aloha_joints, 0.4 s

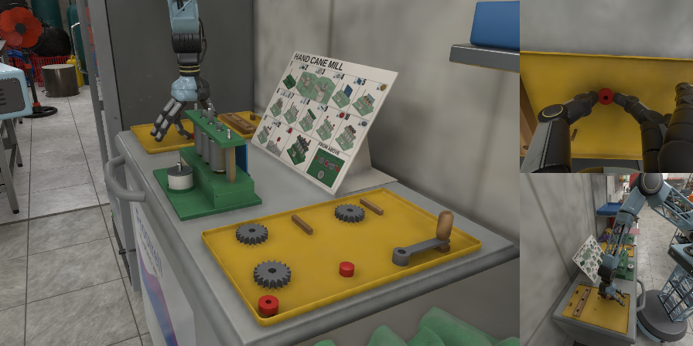R joints 14 54 31 107 -49 34 -111, 686 107 887, 0 0 -100, -94 34 0, 22, tips 0 -25 175, 30 117 163, 0 21 177, -30 117 163. Torso joints 630. Base. Camera -67 -924 1286, 65 65 -39, 70 -71 0
[0.242, 0.945, 0.539, 1.860, -0.863, 0.586, -1.932, 0.14, 0.000, -0.025, 0.175, 0.030, 0.117, 0.163, 0.000, 0.021, 0.177, -0.030, 0.117, 0.163, 0.630, 0.000, 0.000, 0.000]

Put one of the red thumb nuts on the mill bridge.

[0.261, 0.922, 0.564, 1.868, -0.841, 0.613, -1.952, 0.05, 0.000, -0.008, 0.169, 0.030, 0.104, 0.172, 0.000, -0.004, 0.167, -0.030, 0.104, 0.172, 0.630, 0.000, 0.000, 0.000]
